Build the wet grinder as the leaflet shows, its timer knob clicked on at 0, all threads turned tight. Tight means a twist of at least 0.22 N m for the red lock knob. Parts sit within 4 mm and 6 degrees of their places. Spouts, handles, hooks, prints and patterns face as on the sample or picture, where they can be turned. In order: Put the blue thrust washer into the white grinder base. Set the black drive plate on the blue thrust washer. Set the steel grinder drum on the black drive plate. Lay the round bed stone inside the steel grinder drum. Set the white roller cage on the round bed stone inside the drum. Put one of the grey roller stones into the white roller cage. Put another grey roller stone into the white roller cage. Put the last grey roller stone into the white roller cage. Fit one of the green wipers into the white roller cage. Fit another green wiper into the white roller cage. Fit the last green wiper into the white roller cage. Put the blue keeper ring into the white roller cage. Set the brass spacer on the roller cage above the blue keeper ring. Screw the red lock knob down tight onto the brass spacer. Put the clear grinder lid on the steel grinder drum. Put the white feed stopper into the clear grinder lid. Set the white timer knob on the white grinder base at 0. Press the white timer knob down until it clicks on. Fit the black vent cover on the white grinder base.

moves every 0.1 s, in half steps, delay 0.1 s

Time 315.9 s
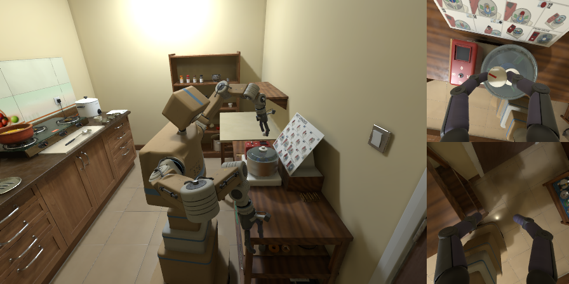C526 R536671376529594481445500417058t500463646i500537646e488592348 L579629542525597505520500402027t500522644i500478645e514563566

hold
hold
L496498501
hold
B499502498
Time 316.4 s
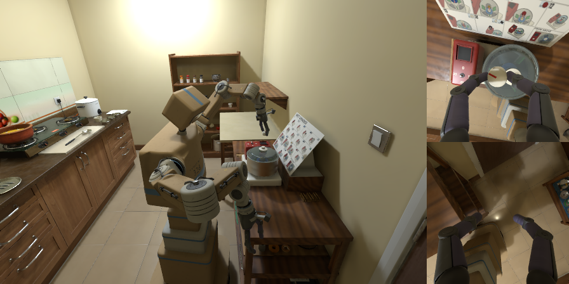C526 R536671376529594481445500417058t500463646i500537646e488592348 L579629542525597505520500402027t500522644i500478645e514563566

B496506493
B491513486
B486520478
B482527471
B478533465
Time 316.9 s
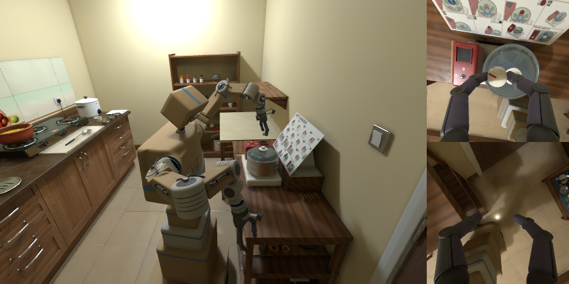C526 R526671380527594480440500420058t500463646i500537646e476592355 L578628542526597504514500401027t500522644i500478645e515563571

Li500558451 B474539458
B472544453
B470548449
B468552446
B466554443
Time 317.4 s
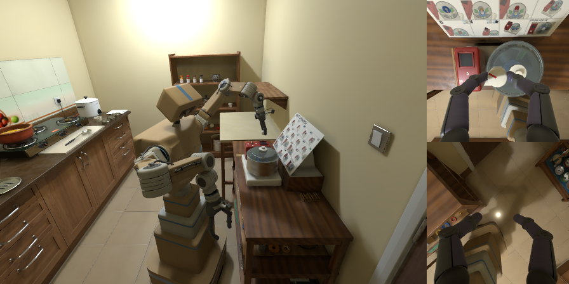C526 R498671394523594475427500432058t500463646i500537646e444592379 L578629545526597499496500400027t500522644i500478645e521563584

B465555442
B464556441
B465556441
B467553444
B467553444
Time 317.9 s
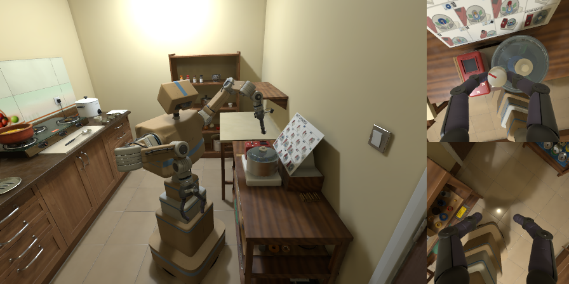C526 R468671418518594471414500449058t500463646i500537646e412592415 L579629549525597494475500403027t500522644i500478645e531563599

B468550447
B471544454
B474539459
B478534464
B482529469
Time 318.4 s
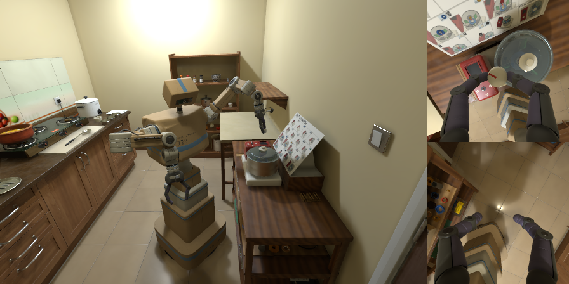C526 R449671442512594468407500464058t500463646i500537646e393592448 L579629552524597490459500409027t500522644i500478645e540563609

B487521478
B491514485
B495507493
L496496498
hold
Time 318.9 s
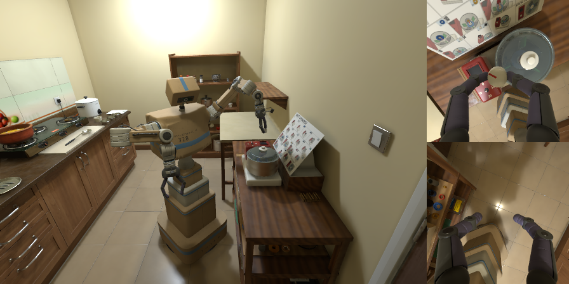C526 R444671449511594467405500469058t500463646i500537646e389592458 L580629553523597488455500411027t500522644i500478645e544563612

hold
hold
L489508518500506500500
L480522532500514500500
L473534544500522500500
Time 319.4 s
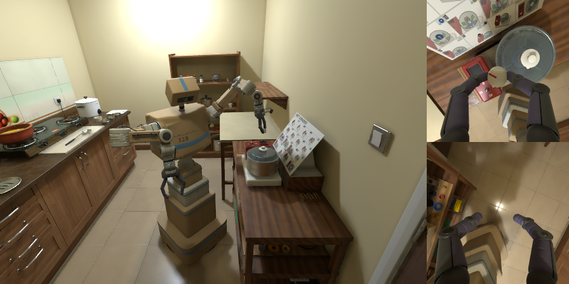C526 R444671449511594468405500469058t500463646i500537646e389592457 L578631556523597488451500413027t500522644i500478645e545564617

L470540553500530500500
L468544557499534501500
L468542554499536501500
L467542553500538500500
L467542553501536501500
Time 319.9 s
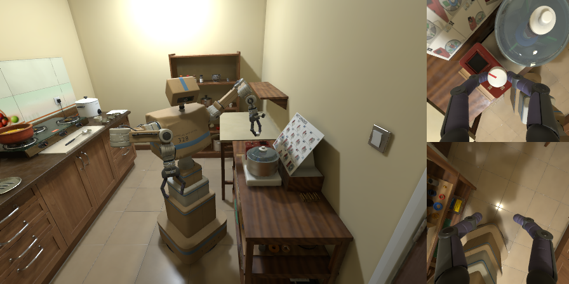C526 R444671449511594468405500469058t500463646i500537646e389592457 L570643569519596480427500432027t500522644i500478645e551572636

L465542554501534501500e521552557
L468542554501532501500
L471534546501526501500
L479524533501516501500
L488510517
